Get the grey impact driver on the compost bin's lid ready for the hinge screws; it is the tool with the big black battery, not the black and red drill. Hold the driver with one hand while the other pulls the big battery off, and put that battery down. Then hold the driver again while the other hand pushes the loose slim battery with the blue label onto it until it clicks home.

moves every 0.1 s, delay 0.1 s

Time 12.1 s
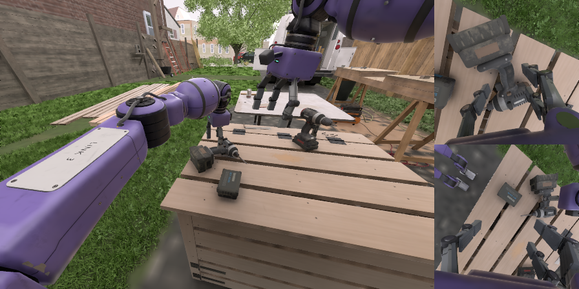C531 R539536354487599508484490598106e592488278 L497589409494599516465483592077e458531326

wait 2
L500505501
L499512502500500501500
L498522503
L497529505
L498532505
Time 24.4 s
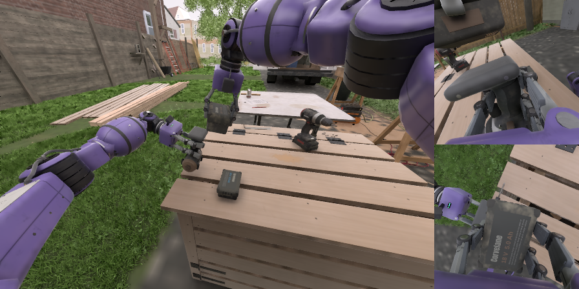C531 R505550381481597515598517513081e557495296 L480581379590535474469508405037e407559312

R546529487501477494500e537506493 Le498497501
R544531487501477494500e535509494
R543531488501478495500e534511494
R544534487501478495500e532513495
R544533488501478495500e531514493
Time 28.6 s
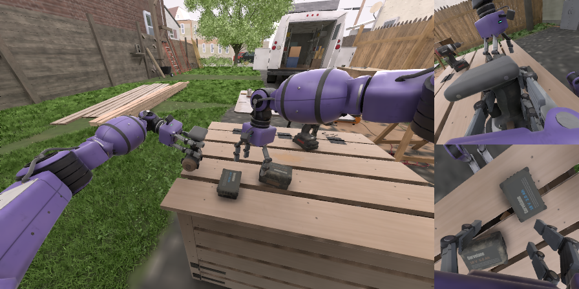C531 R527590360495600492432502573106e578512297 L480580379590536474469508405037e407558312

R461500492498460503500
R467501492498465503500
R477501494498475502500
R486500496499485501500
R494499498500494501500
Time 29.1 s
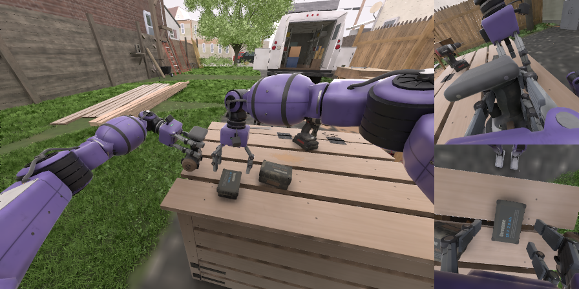C531 R513591357497599487404501527106e569516301 L480580379590535474469508405037e407558312

hold
hold
hold
R500500499500500500500
hold
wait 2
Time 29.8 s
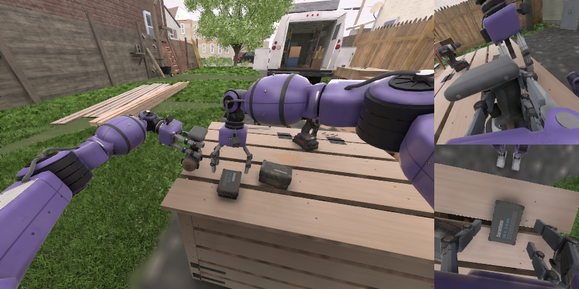C531 R512591357497599487403500524106e568517302 L480580379590536474469508405037e407558312

hold
R500500500
R499500501
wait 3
R501504500
R501511501
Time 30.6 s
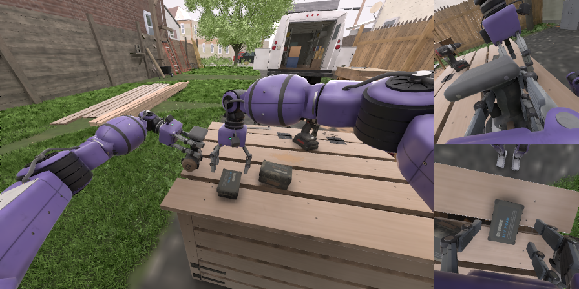C531 R511591358497599487403500524106e567517302 L480580379590535474469508405037e407558312

R501522501
R501529501
R500531499e498514503
R499530497e500512501
R499525496e501512501
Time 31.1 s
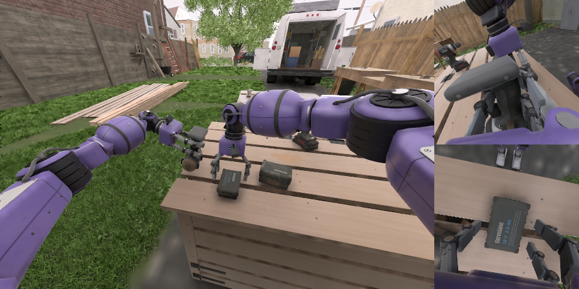C531 R511605358497599486403500524106e566524303 L480580379590536474469508405037e407558312

R500519497500500501460e501510501
R500513498500500501460
R500506499500500500460
R500502498
R500500499501500500460
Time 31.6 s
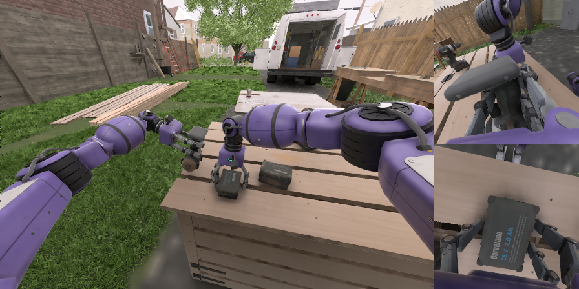C531 R511613357496599486403500524100e566528304 L480580379590536474469508405037e407558312

R500500499501500500460
R501501499500500500460
R501501499500500500490
R501501499500500500490
R501501499500500500490
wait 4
R500496500
R500490500
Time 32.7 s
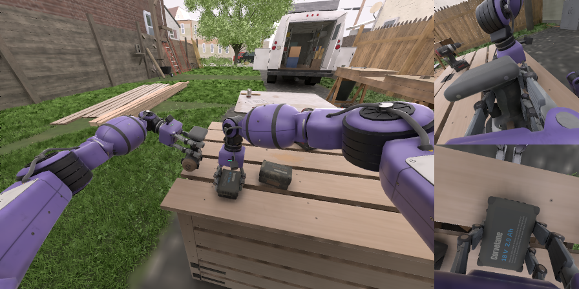C531 R511613357496599487403499524081e567528304 L480580379590535474469508405037e407558312

R500477500500501500500
R500466499500502500500
R501459501500507499500
R501459502500513499500
R502462505501522499500
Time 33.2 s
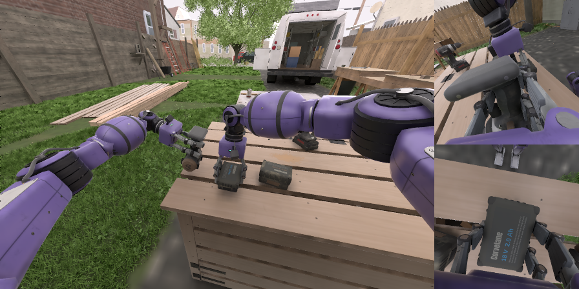C531 R512600357496599487404500529081e568521303 L480580379590535474469508405037e407558312

R503465506501531498500e501476494
R503466508501537498500e499476494
R503467509501539499500e501480494
R503470508501540500500e502480493
R503471508501540500500
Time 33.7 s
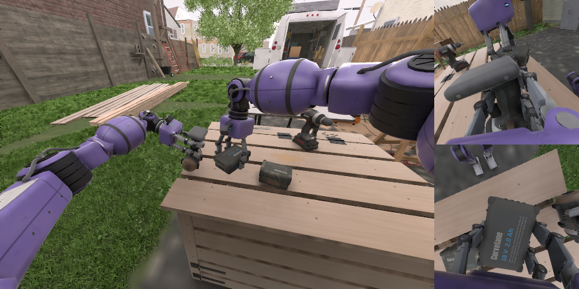C531 R513580362492599493443501582081e569507299 L480580379590535474469508405037e407558312

R502474508500540500500
R500477509500540501500
R500480510500540502500
R500481510499540502500
R499482509499540503500e494487497
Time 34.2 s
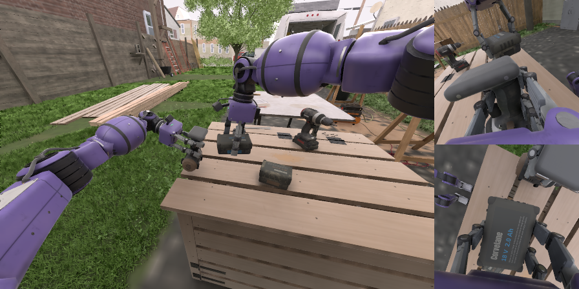C531 R514568367488599501517502599081e568500296 L480580379590535474469508405037e407558312

R498483509499540503500e493487497
R497483510499540504500e493489498
R497485510498540505500e493489497
R496487510498540505500
R495487510497540506500
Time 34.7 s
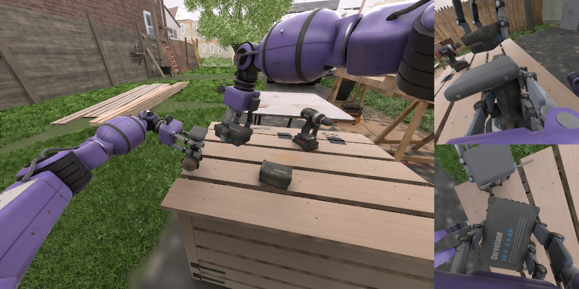C531 R512560373484598508580509559081e564494295 L480580379590535474469508405037e407558312

R494487510497539506500
R493488510497538506500
R487488510498533506500
R481490509498526505500
R472492508498517503500
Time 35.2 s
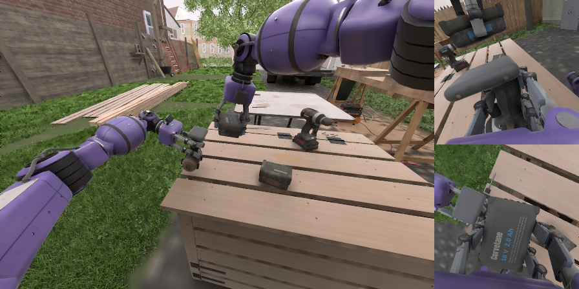C531 R508555379480597514598520499081e559492295 L480580379590536474469508405037e407558312

R465493508500509502500
R461495508
R462497506
R468500505500500500500
R476502503
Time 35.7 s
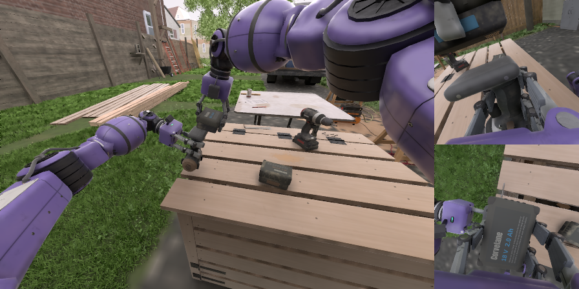C531 R490553383480597516596523482081e541497299 L480580379590536474469508405037e407558312

R485502502
R493501500
R498499500
hold
hold
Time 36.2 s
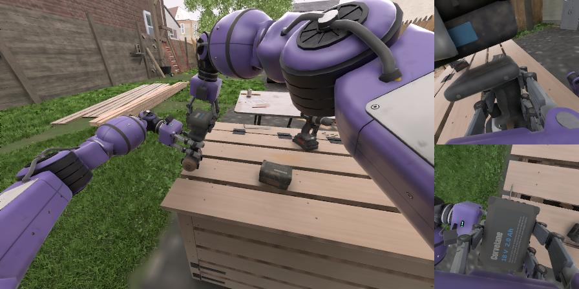C531 R482554385480597516596523482081e532502300 L480580379590535474469508405037e407558312

R500498498
hold
hold
hold
R500500499
R499503499
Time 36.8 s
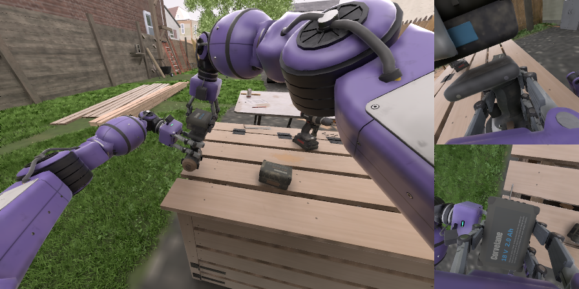C531 R482554385480597516596523482081e532501300 L480580379590535474469508405037e407558312

R498506498499500499500
R497507498
R497508498
R498508499
R499508499
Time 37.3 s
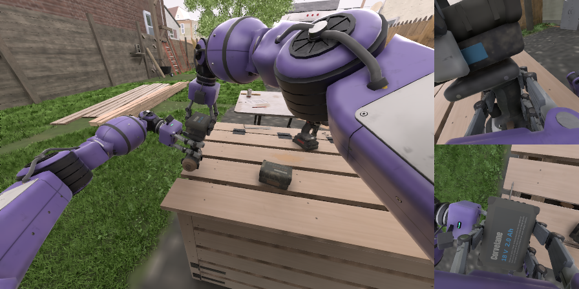C531 R481559385481597515596522482081e532504300 L480580379590535474469508405037e407558312

R497509499
R496513499
R496515499
R496515499
R496514498
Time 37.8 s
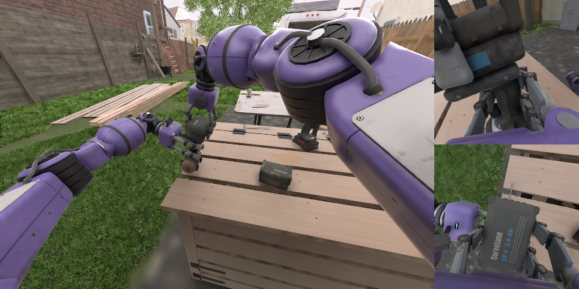C531 R480562385480597515596522482081e532505301 L479583378590536473469507405037e407559312

hold
hold
R498506497
R499502497
R501495497
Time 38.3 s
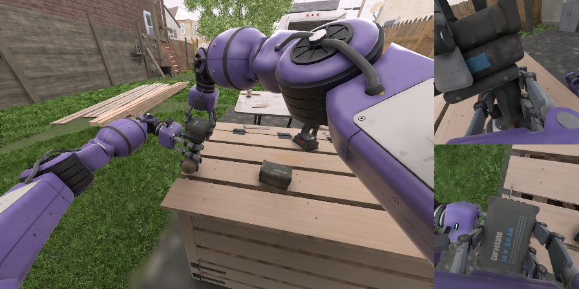C531 R480563385480597516596523482081e532505301 L479583378590535473469506405037e407559312

R502489496
R502487497
R502488497
hold
hold
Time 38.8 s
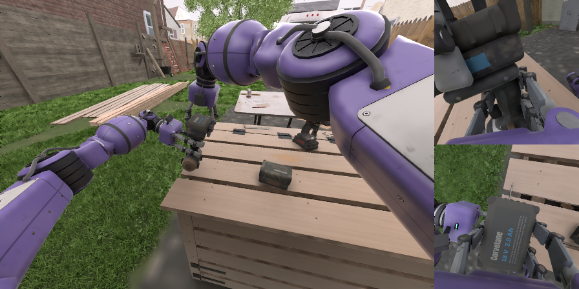C531 R481559385481597516596522482081e532503300 L480579378590535473468508405037e407558312

R501493497
hold
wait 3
R501494497499501500526
hold
hold
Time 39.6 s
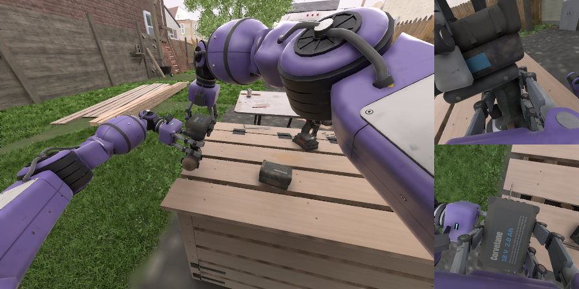C531 R481559385481597516596522482080e533503300 L480579378590535473468509406037e407558312

R501494498498500500500
hold
hold
hold
R501500498
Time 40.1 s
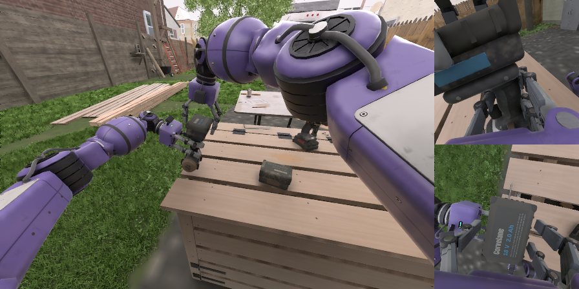C531 R481557385481597515596522482107e531504300 L480581379590536474469508405037e407558312

R502496498
R502491499
R504482499
R507471498
R514468496 L500497500501498502500
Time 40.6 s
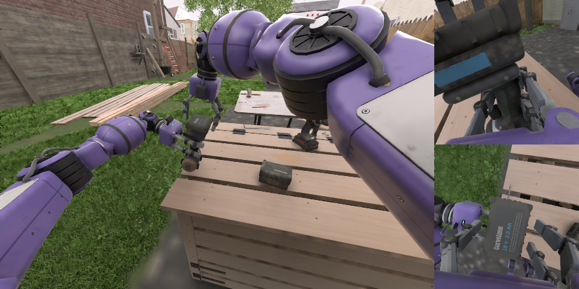C531 R483550385481597515596522482107e530502299 L480580379590535474469508405036e407558312

R522475493e519479492 L502497501501495504500
R531485490 L505497504501490507500
R538494487 L507498508501483511500
R542500485 L509499511501477514500
R544502484 L511499512502472516500
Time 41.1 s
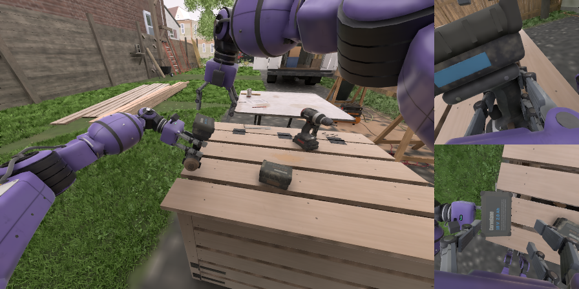C531 R498543380481597515596522482107e544492296 L483581382587548491488504401036e400555309

R544501484 L511499513501470516500
R544502484 L509498515499469514500
R544503484e537490483 L507498516497468512500
R543503485 L507498517495468511500
R542501485 L506498517494468510500
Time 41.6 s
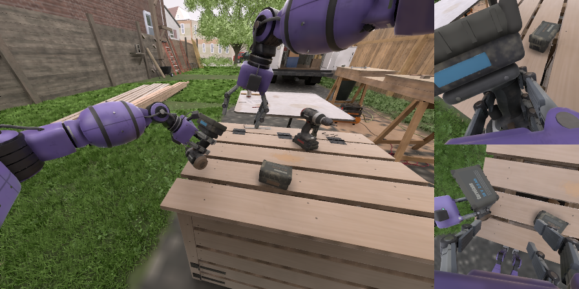C531 R522545372481597515596522482107e569484288 L488584390564570532544502410036e393541305

R541502486e535504486 L505499517493468509500
R533501488e530507489 L503499517492468508500
R522501492 L502499517491467507500
R511500495 L501499516490467506500e542492523
R504500497 L500500515489468505500e544492521
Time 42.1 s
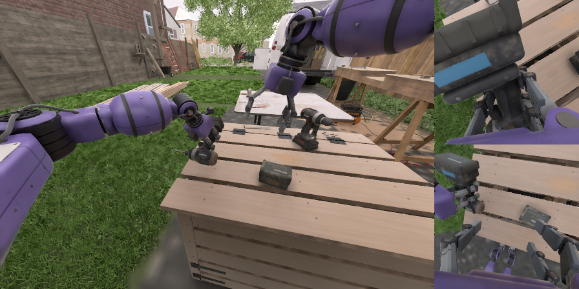C531 R539546367480597515596522482107e585485280 L491586399528584546588497452036e407534314

L500500514489468503500e545495519
L500501512489467501500e544497516
L499502509488467499500e543500514
L499501508489468498500e541500511
L500501507489469497500e542500509
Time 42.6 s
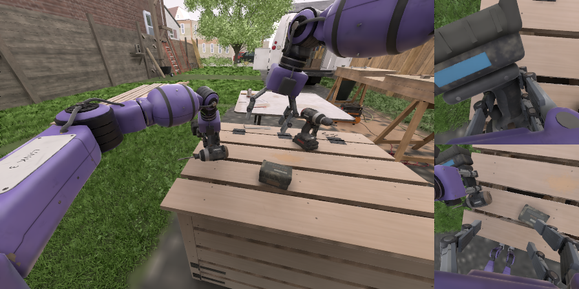C531 R540546367481597514596522482107e586485280 L491590406502594533599493514036e429533323

L500502506490469495500e539501507
L501502504491468493500e535502505
L501503503491468493500e534503503
L502503501492469492500
L503503501494469491500
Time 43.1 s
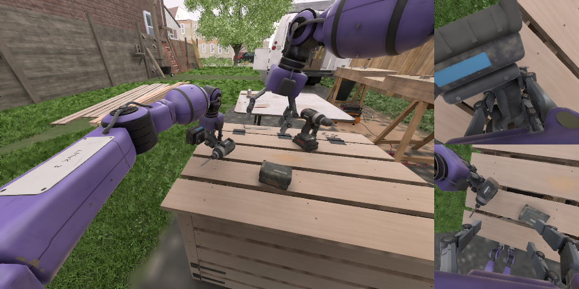C531 R539546367481597514596522482107e586485280 L492594409501599514570489570036e449536326

L504502501495469491500
L504503500495469491500
L506503500497468492500
L506503500498467493500
L507503499499469495500
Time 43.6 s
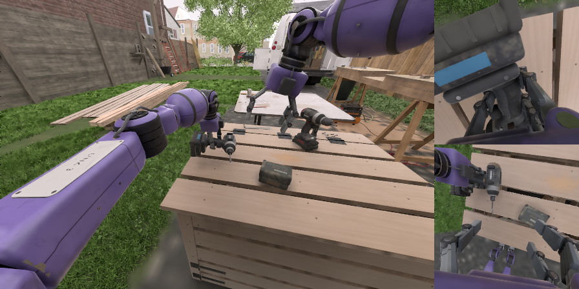C531 R539546367481597514596522482107e586485280 L495599410510599511506488599036e454539326

L506503498500470497500
L506506498500475499500
L504510499499482499500
L503513499499490499500
L500514499500496500500
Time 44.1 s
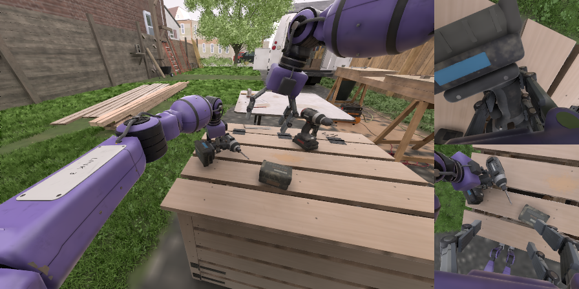C531 R539546367481597514596522482107e585485280 L497607411507599515465488593037e455543326

L500512498
L499509498
L500503499
L500499499
L502498499
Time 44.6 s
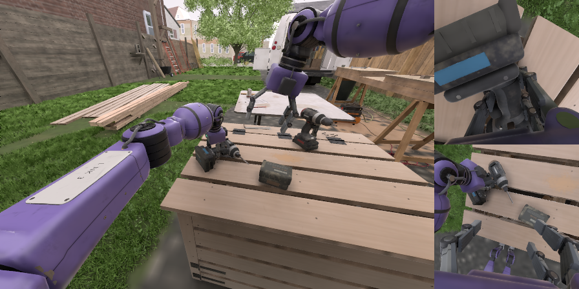C531 R539546367481597515596522482107e586485280 L497613410506599514465488593037e456546326

hold
L500497500
hold
hold
L500501500500499499533
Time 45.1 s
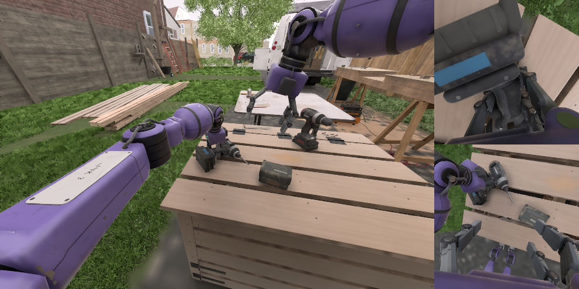C531 R539546367481597515596522482107e586486280 L497613410506599515465488593037e456546326

hold
hold
hold
hold
hold
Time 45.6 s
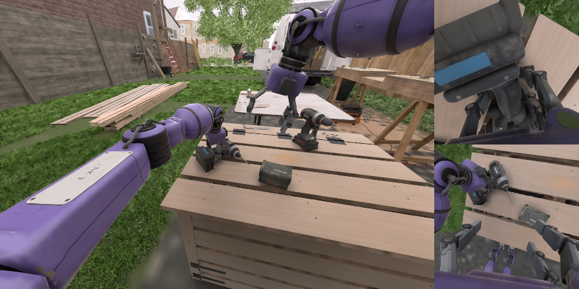C531 R539546367481597515596522482107e586486281 L498613411506599515464488592074e456546326

L500501500
hold
L500499499
L500495499
L499487498
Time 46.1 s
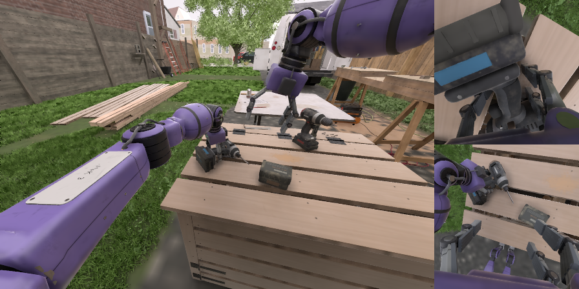C531 R539546367481597515596522482107e586486281 L497612410507599515464489592076e456546326

L499477497
L498469496
L497464494
L497462494
L497461495
